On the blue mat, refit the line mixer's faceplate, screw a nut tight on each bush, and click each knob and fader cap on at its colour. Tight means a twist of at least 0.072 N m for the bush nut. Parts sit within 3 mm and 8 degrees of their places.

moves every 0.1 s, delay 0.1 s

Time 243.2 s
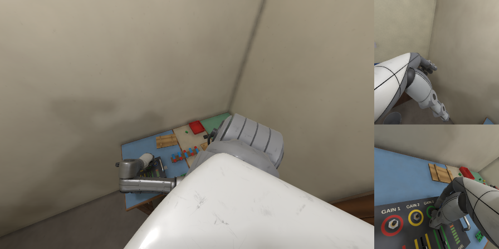C547 R437690337500600500536500593000t518539623i519563624m507547580r489543572e513645295 L396515173486567573599511508104t509510633i525388635m507387635r489387631e428559094 E442547

R500500501500481500500t500497500i500503500e519500516
R500501501500462500500
R503502501500455500500e547495537
R503501501499454501500
R502502501499454501500
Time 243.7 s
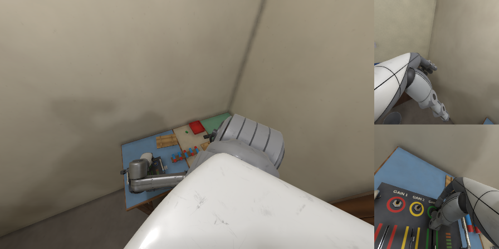C547 R436691338501600501484499599003t517536622i519565624m507547580r489543572e526645306 L396515173487567573599511508104t509510633i525388635m507387635r489387631e428559094 E442547

R501501500499458501500e535481545
R501502500499473500500
R501503500
hold
R502500500
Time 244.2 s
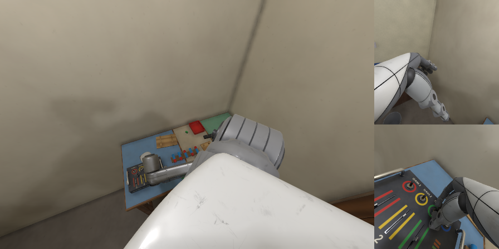C547 R436692338501600500439500579004t517536622i519565624m507547580r489543572e540638323 L396515173487567573599511508104t509510633i525388635m507387635r489387631e428559094 E442547

hold
hold
hold
hold
R501500500t501504500i500496500
